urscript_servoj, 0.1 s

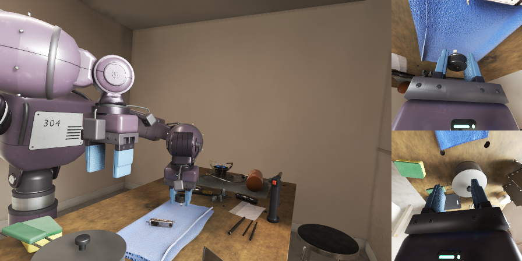R joints 108 68 -84 100 -76 85 -38, 643 -209 1100, 0 0 -100, 100 4 0, 56. L joints 85 36 -63 86 76 -103 168, 660 66 957, -5 17 -98, -97 -25 1, 34. Torso joints 196. Camera 976 -529 1210, -43 90 -6, 90 43 7
servoj([1.8825, 1.1916, -1.4674, 1.7537, -1.3227, 1.4820, -0.6601]) # right
rq_move(102) # right
servoj([1.4819, 0.6355, -1.1007, 1.4939, 1.3295, -1.8015, 2.9402]) # left
rq_move(163) # left
set_torso([0.196])

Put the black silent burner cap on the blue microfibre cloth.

servoj([1.8822, 1.1941, -1.4669, 1.7555, -1.3224, 1.4814, -0.6606]) # right
servoj([1.4526, 0.6208, -1.1157, 1.4783, 1.2981, -1.7709, 2.9330]) # left
rq_move(189) # left
